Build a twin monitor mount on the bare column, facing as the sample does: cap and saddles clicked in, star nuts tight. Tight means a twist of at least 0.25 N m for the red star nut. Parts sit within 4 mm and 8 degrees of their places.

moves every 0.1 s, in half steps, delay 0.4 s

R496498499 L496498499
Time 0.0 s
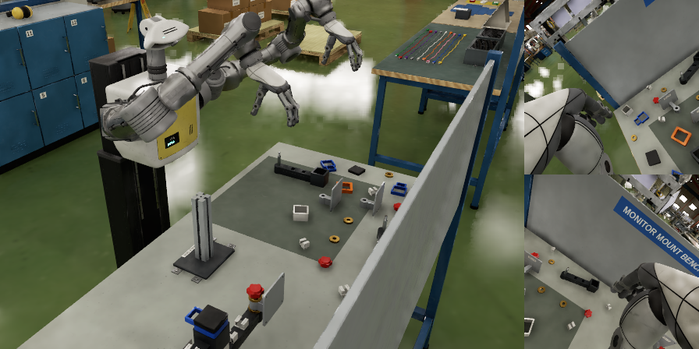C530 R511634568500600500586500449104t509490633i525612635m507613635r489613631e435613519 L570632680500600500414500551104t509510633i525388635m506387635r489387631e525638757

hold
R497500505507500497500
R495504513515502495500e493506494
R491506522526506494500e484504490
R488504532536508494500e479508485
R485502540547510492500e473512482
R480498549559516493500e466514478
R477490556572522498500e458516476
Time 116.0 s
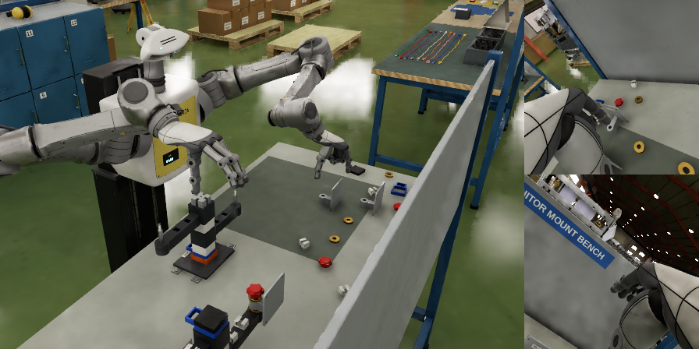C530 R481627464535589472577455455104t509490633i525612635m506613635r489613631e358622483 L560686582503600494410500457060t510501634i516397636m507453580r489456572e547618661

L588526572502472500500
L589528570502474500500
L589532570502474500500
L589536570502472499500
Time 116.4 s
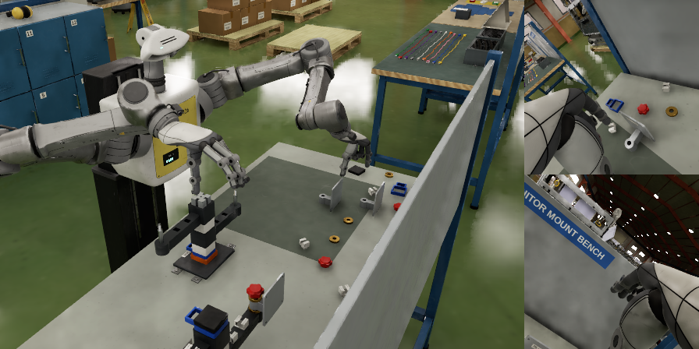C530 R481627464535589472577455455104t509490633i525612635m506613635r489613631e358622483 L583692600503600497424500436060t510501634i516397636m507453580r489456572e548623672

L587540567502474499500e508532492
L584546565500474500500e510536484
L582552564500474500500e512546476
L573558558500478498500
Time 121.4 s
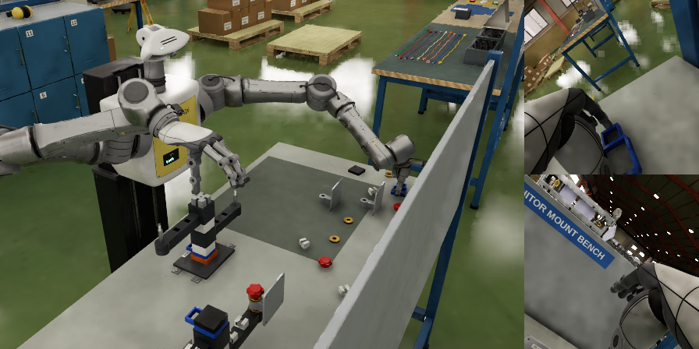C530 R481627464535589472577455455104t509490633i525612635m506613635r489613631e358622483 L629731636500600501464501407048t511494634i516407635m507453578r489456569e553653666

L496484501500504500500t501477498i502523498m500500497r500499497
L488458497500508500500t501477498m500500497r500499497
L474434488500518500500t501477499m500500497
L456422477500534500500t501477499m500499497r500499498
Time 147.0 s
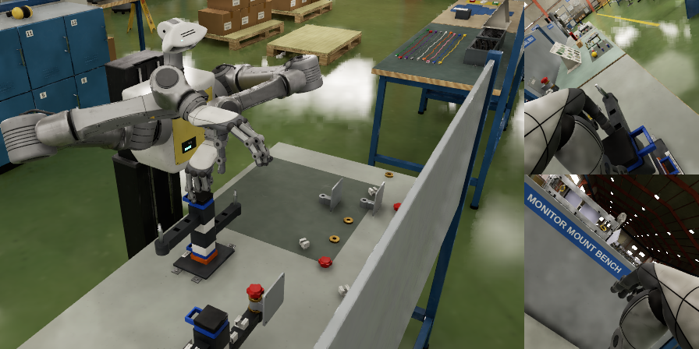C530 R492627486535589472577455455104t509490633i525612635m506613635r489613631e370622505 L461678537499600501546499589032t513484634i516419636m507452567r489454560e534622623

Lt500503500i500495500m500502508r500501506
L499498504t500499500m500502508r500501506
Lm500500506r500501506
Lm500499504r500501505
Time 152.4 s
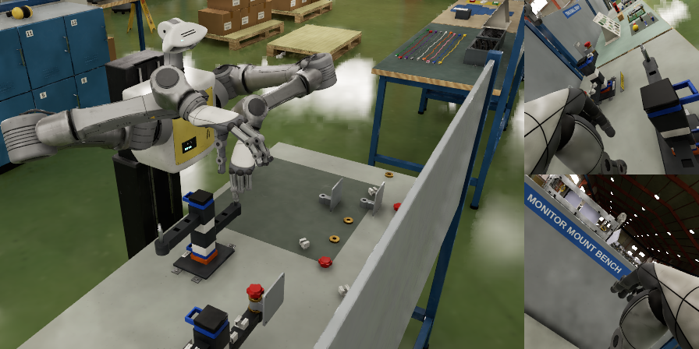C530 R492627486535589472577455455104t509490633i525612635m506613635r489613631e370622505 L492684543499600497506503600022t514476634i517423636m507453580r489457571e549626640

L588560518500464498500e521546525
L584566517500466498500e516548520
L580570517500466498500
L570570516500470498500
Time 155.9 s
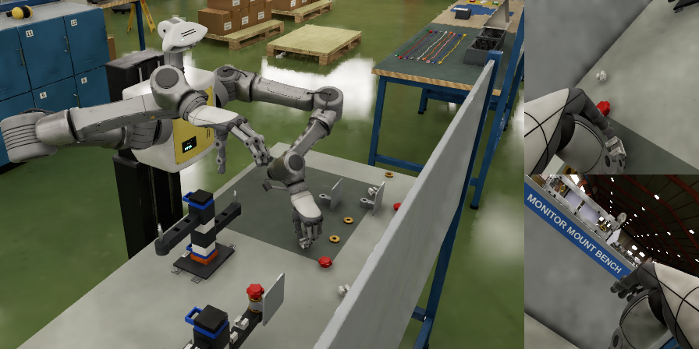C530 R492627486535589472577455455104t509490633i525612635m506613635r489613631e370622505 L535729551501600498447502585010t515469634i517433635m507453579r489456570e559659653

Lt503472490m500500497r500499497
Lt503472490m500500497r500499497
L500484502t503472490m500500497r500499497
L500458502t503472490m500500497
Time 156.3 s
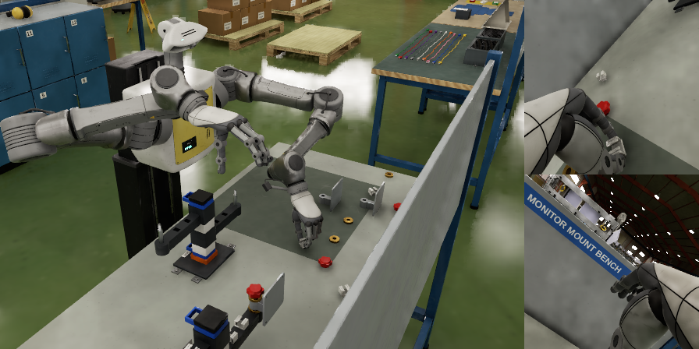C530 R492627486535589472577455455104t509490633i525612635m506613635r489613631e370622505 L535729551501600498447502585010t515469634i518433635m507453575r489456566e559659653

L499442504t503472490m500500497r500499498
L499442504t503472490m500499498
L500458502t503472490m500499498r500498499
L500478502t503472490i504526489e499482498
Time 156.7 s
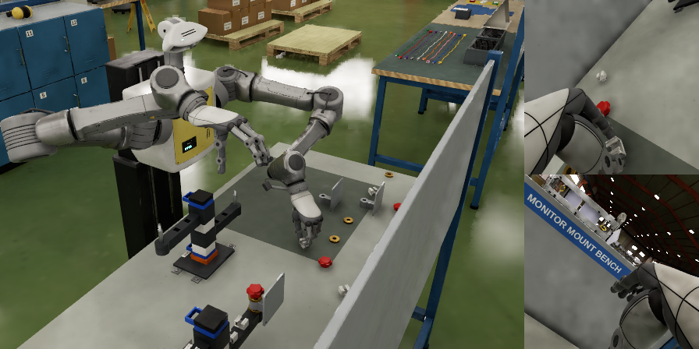C530 R492627486535589472577455455104t509490633i525612635m506613635r489613631e370622505 L535728551501600498447502585010t515469634i517433635m507452571r489455562e559658653

Lt503472490e497490495
Lt503472490
Lt503472490
Lt503472490 B498497500
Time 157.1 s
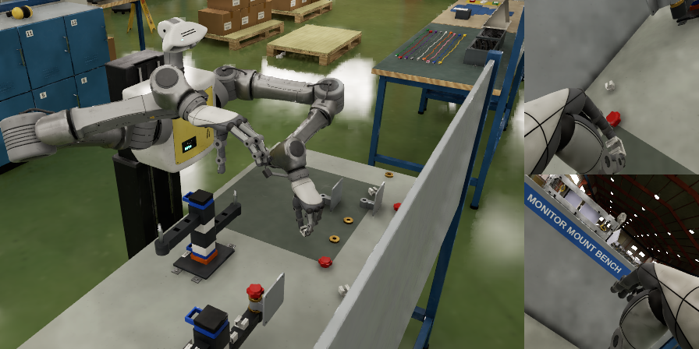C530 R492627486535589472577455455104t509490633i525612635m506613635r489613631e370622505 L535716551501600498447503585010t515469634i517433635m507451568r489454560e559650654

Lt503472490 B491487500
Lt503472490 B482474500
Lt503472490 B474464499
Lt503472490 B470459499
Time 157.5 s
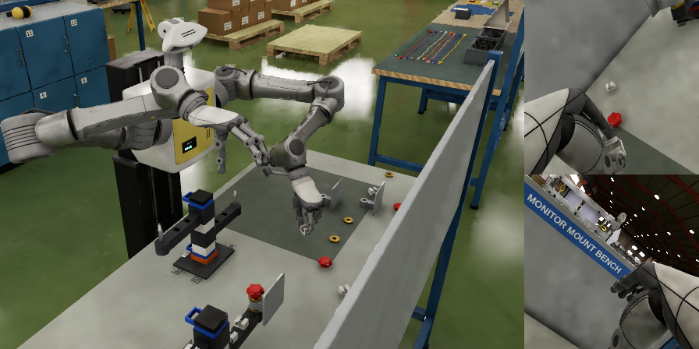C530 R492627486535589472577455455104t509490633i525612635m506613635r489613631e370622505 L535716551501600498447502585010t515469634i517433635m507451567r489453560e559650654

Lt503472490 B470459499
Lt503472490 B475464500
Lt503472490 B482475500
Lt503472490 B492488500
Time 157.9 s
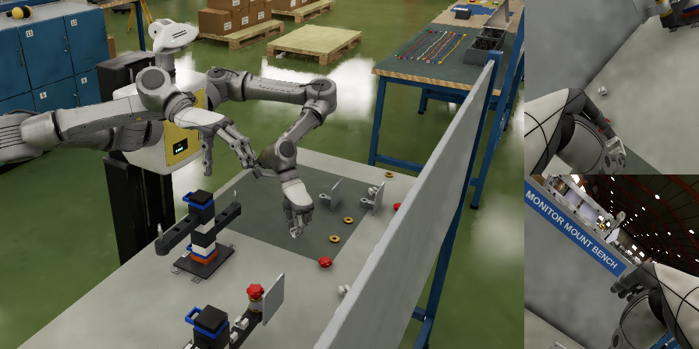C530 R482627482535589472577456454104t509490633i525612635m506613635r489613631e358622501 L525716547501600498447502585010t515469634i517433635m507451567r489453560e548650649

Lt503472490
Lt503472490
Lt503472490
Lt502472490
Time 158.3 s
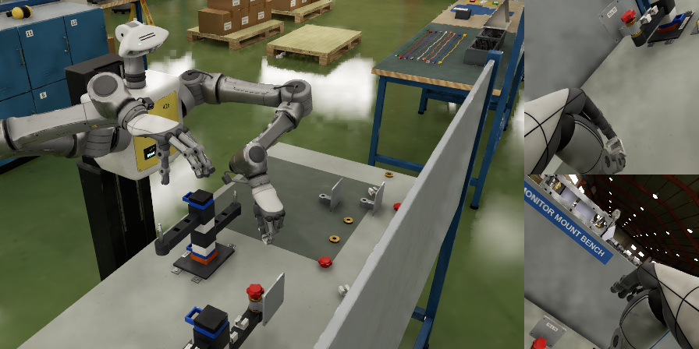C530 R462627473536589472577455454104t509490633i525612635m506613635r489613631e342622493 L506716538502600498447502585010t515469634i517433635m507451567r489453560e531650642

Lt502472490
Lt502472490
Lt502472490
Lt502472490
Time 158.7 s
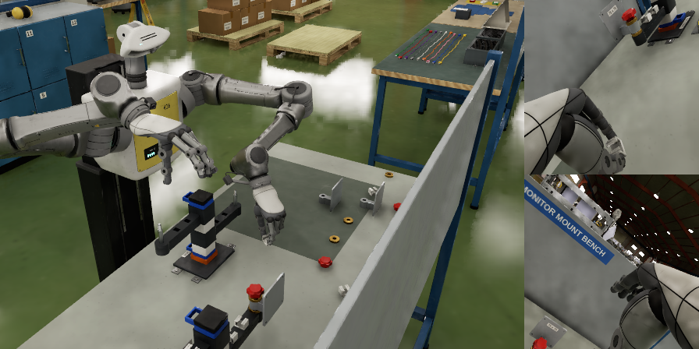C530 R464627474535589472577456455104t509490633i525612635m506613635r489613631e341622493 L507716539501600498447502585010t515469634i517433635m507451567r489453560e531650642

Lt502472490
L498496501t502472490
L494474501500498500500t502472490
L486448499500496500500t502472490
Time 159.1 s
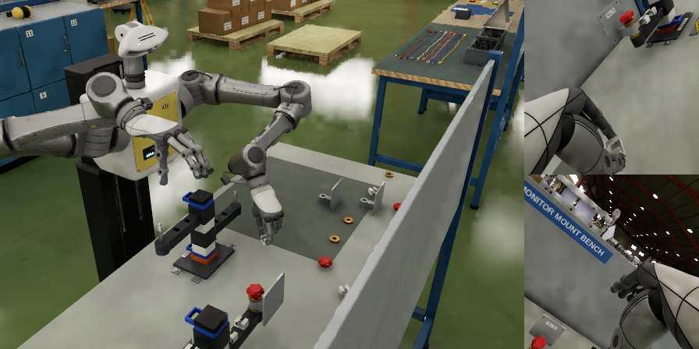C530 R463627473535589472577455454104t509490633i525612635m506613635r489613631e341622493 L506716538501600498447502585010t515469634i517433635m507451567r489453560e530650641

L470420495500492500500t502472490
L453402489500488498500t502472490e479432466
L438396486500484498500t502472490e466422451
L428400481500480500500t502472490e458428443
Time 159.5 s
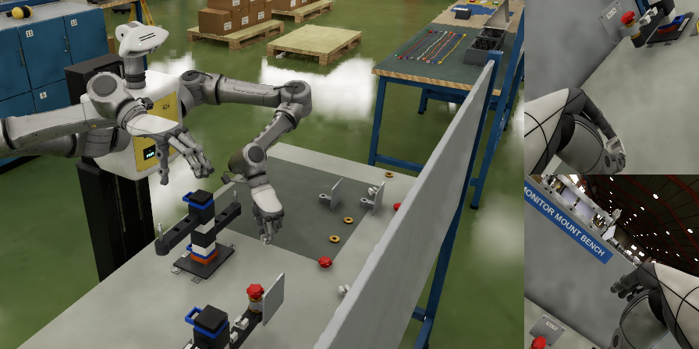C530 R463627473535589472577455454104t509490633i525612635m506613635r489613631e341622493 L505714538501600498447502585010t515469634i517433635m507451567r489453560e530649641

L423408480500478500500t502472490e449432437
L419412479500476498500t502472490
L413422476500476498500t502472490
L405430474502474499500t502472490
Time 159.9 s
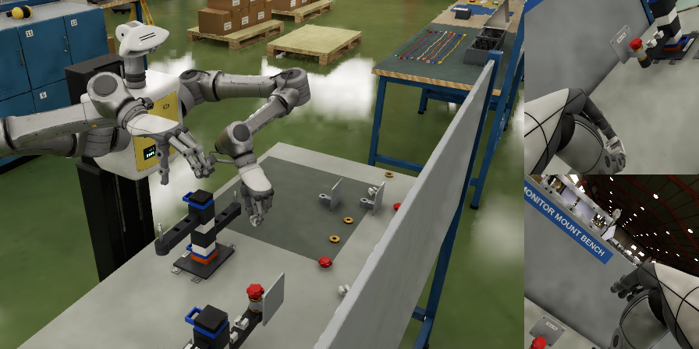C530 R463627473535589472577455454104t509490633i525612635m506613635r489613631e341622493 L494692535502600498438503578010t515469634i517433635m507451567r489453560e524631631

L400450473502472500500t502472490
L395472474500470500500t502472490e398456425
L411512477500476498500t502472490e401460438
L436550485500482498500t502472490e428494448
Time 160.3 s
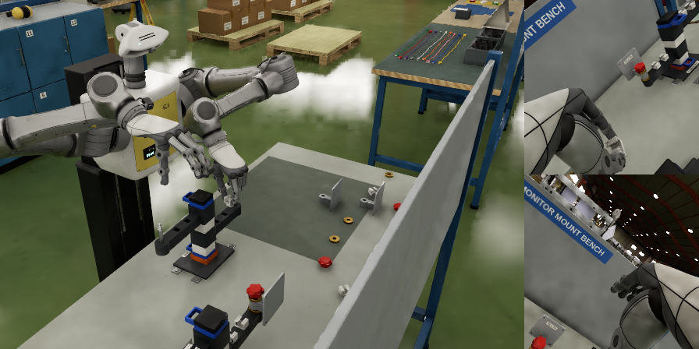C530 R463627473535589472577455454104t509490633i525612635m506613635r489613631e341622493 L479676530503600498426503568010t515469634i517433635m507451567r489453560e513621620

L465562492500490500500t502472490e464524461
L486556499t502472490
L497536503t502472490
L499512504498500500500t502472490
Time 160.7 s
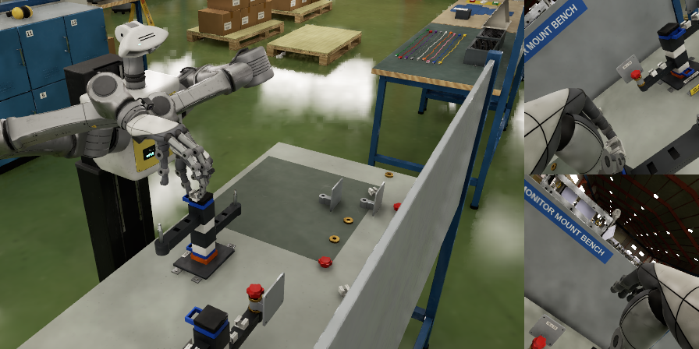C530 R463627473535589472577455454104t509490633i525612635m506613635r489613631e341622493 L457671524503600500414503551010t515469634i517433635m507451567r489453560e493611605

Lt502472490
Lt502472490
Lt502472490
Lt502472490
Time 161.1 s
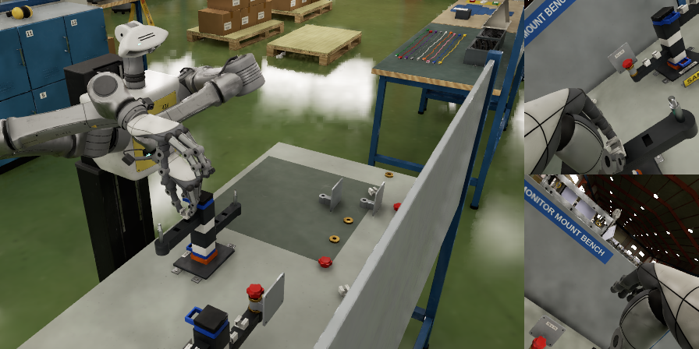C530 R463627473535589472577455454104t509490633i525612635m506613635r489613631e341622493 L453683522503600500412503547010t515469634i517433635m507451567r489453560e488615599

L501500502t502472490
L501502502502498500500t502472490
L501504502504498501500t502472490
L501506504t502472490
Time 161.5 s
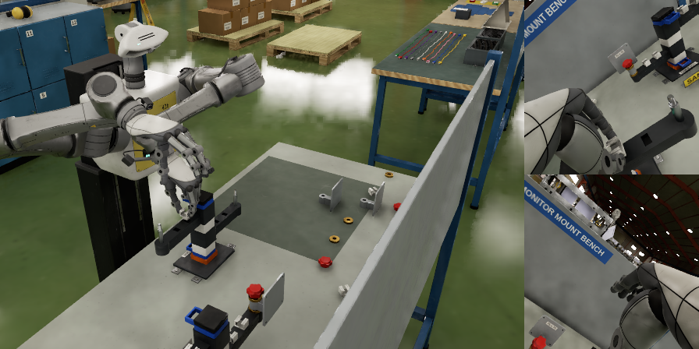C530 R463627473535589472577455454104t509490633i525612635m506613635r489613631e341622493 L452683522504600500412503547010t515469634i517433635m507451567r489453560e488615599

L501506504t502472490
L501508504t502472490
L500508502t502472490
L500508502t502471490
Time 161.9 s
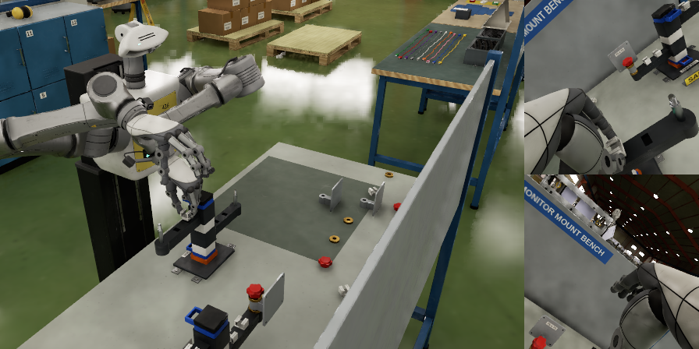C530 R463627473535589472577455454104t509490633i525612635m506613635r489613631e341622493 L453684522503600502411502546010t515469634i517433635m507451567r489453560e488616599

L500508502t502472490
Lt502471490i504526490
Lt502472490
Lt502472489
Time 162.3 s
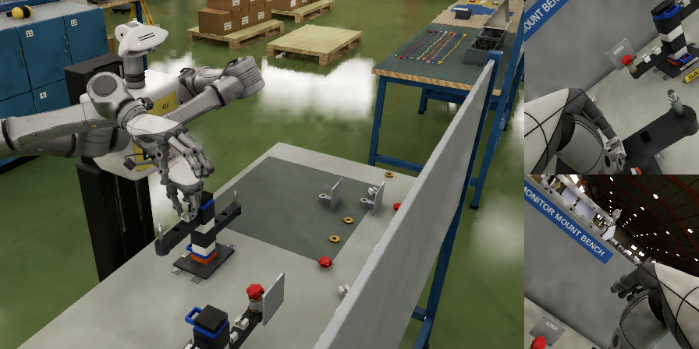C530 R463627473535589472577455454104t509490633i525612635m506613635r489613631e341622493 L453686522503600502411502546010t515469634i517433635m507451567r489453560e488617598

Lt502472489
Lt501483495i503517495
Lt500497499i500503499
Lt500501500i500500499
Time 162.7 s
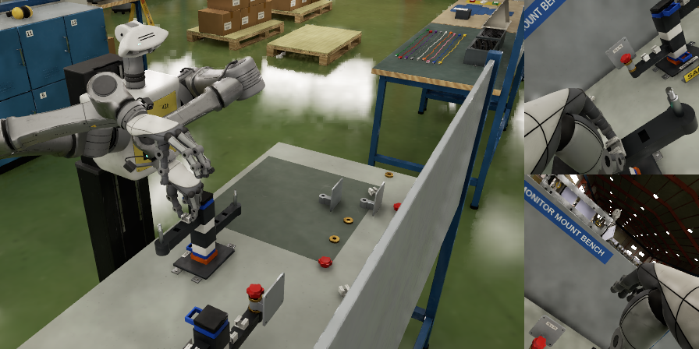C530 R463627473535589472577455454104t509490633i525612635m506613635r489613631e341622493 L453687523503600502411502546010t515468634i516433635m507451567r489453560e488618598

Li500499500
Lt500501500
Li500499500
Lt500503500i500496500
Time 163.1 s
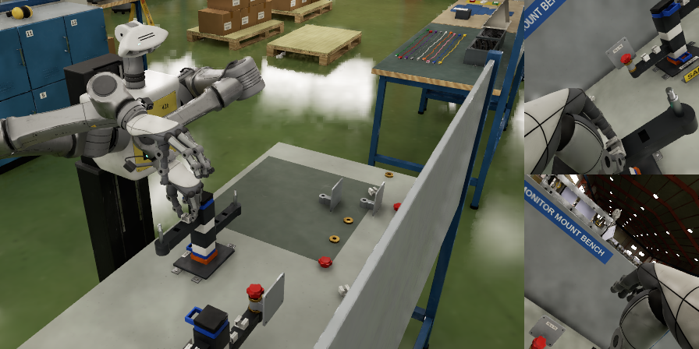C530 R463627473535589472577455454104t509490633i525612635m506613635r489613631e341622493 L453687522503600502411502546012t515470634i516432636m507451567r489453560e488618598

Lt499505500i499495500m500500502r500502504
Lt500504500i500496500m500501508r500501505
Lt500501500m500502508r500501506
Lt500499500m500501504r500501506
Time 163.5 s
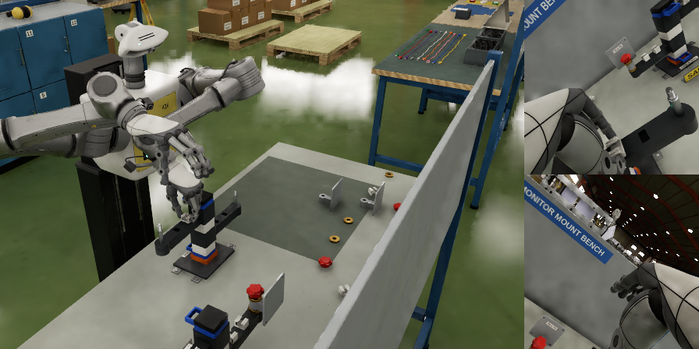C530 R463627473535589472577455454104t509490633i525612635m506613635r489613631e341622493 L453687522503600502411502546014t515471634i516430635m507451567r489453560e488618598

Lm500500502
L499490504m500500502r500502504
L499470504
L499462504m500500502
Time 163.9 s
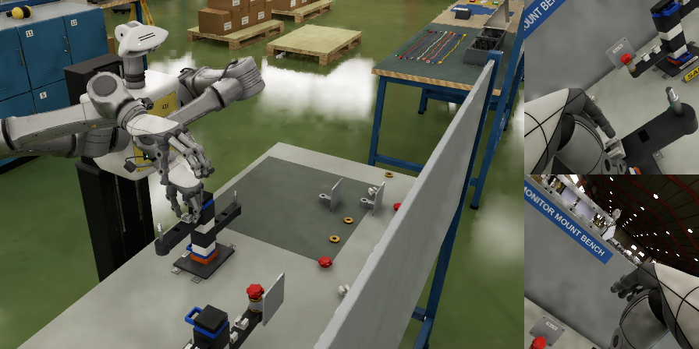C530 R463627473535589472577455454104t509490633i525612635m506613635r489613631e341622493 L453687522503600502411502546019t514475634i516425635m507453575r489455567e488618598

L499476504m500500502
Lm500500502
Lm500500502
Lm500499502
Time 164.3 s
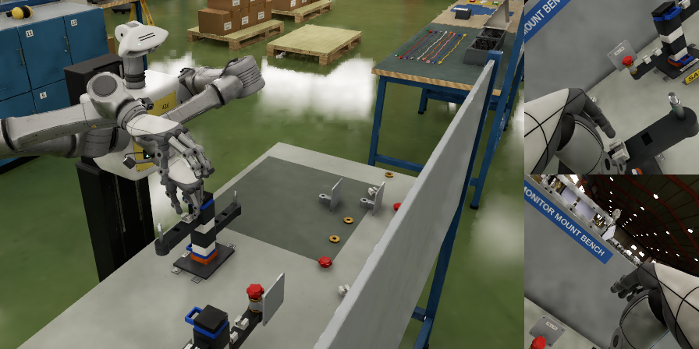C530 R463627473535589472577455454104t509490633i525612635m506613635r489613631e341622493 L453682523503600502411502546019t515474634i516425635m507454577r489457571e488615599

hold
hold
L497498503
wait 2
Li500501500
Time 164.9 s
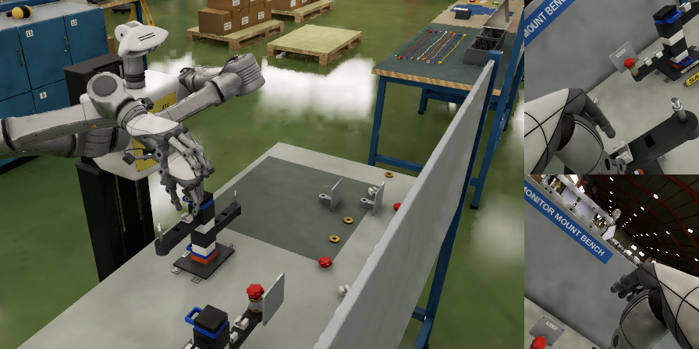C530 R463627473535589472577455454104t509490633i525612635m506613635r489613631e341622493 L453682523503600502411502546019t515474634i517425635m507453580r489457571e488615599

L499498504498500500500t501496500i500505500
L499498504499502498500
L499498504499502498500t501496500i500505500
L499496504498502500500t500497500i500505500
L499498504498502500500t500497501i500505500
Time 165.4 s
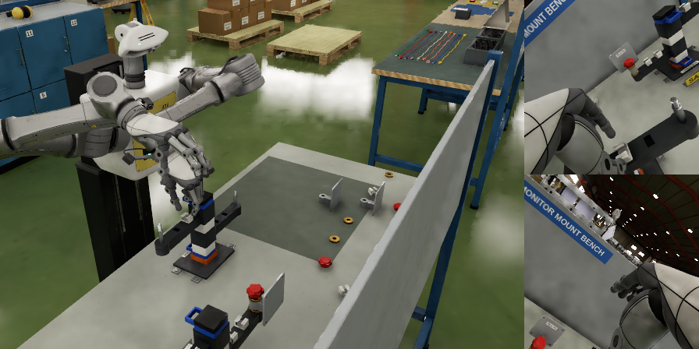C530 R463627473535589472577455454104t509490633i525612635m506613635r489613631e341622493 L453682523503600501411502546017t515473634i517426636m507453580r489457571e488615599

L499498504499502498500t500497501i500506500
L499498504499502498500t501496500i501506500
Lt501494500i501506500
L499498504498502500500t501494500i501506500
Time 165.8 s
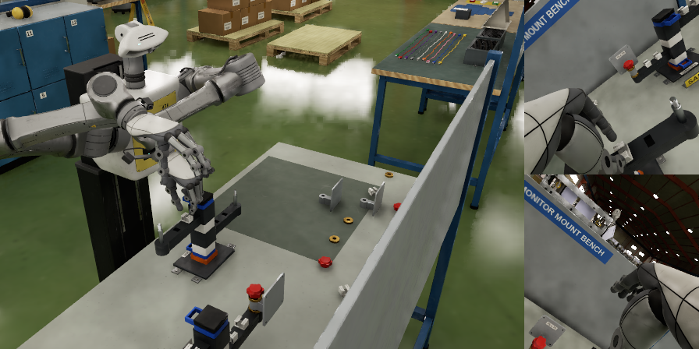C530 R463627473535589472577455454104t509490633i525612635m506613635r489613631e341622493 L453681523504600500412504548010t515469634i517433636m507453580r489457571e488615600

Lt501495500i501506500
L499500504499502498500t501495500i500505500
L500506502t501495500
L500512502t501495500
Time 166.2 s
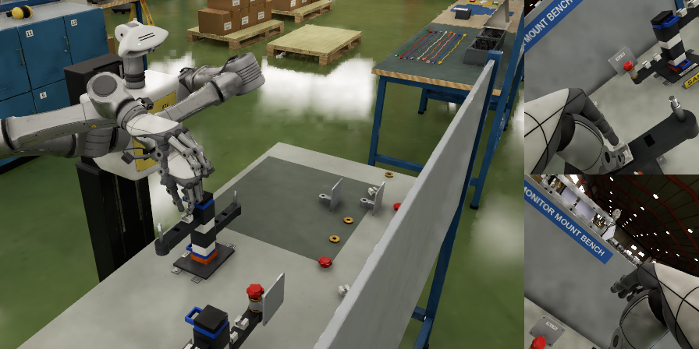C530 R463627473535589472577455454104t509490633i525612635m506613635r489613631e341622493 L453681523506600499413505549001t516464635i518439636m507453580r489457571e488614600

L499516504t501494498i501506498
L499518504t503475489i505526488m500500498r500499498
L500524502t506457473i510545470m500500496r500500497
L501526502t508450464i513552459r500500497
